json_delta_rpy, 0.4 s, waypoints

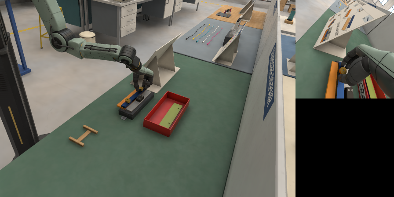R 555 -266 75, 0 -1 -100, 95 30 0, 30, tips 19 31 149, 30 81 150, 8 81 150, -14 48 79. Base. Camera 118 -1179 712, 38 72 -57, 91 -41 10

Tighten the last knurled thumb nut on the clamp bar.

{"arm": {"position": {"x": 0.0, "y": -0.4, "z": -0.5}, "rotation": {"roll": 0.3, "pitch": 0.1, "yaw": 36.8}, "thumb": {"thumb_x": -0.2, "thumb_y": -0.2, "thumb_z": 0.2}, "index": {"index_x": -0.1, "index_y": -0.1, "index_z": 0.0}, "middle": {"middle_x": 0.0, "middle_y": -0.3, "middle_z": 0.1}, "ring": {"ring_x": 0.0, "ring_y": 0.0, "ring_z": 0.1}}, "base": {"forward": 0.1, "left": 0.1, "turn_left": 0.0}}
